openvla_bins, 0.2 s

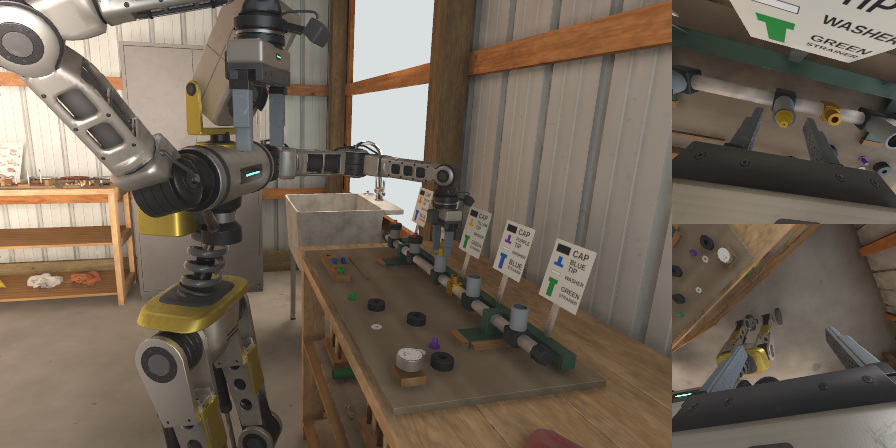R -101 -116 609, -2 97 24, -20 23 -95, 110. L 296 70 1246, -2 97 23, 23 23 -94, 57. Base. Camera 499, 2 -97 -23

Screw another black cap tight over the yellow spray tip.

128 128 128 128 128 128 255 124 115 122 128 128 128 131 128 128 128
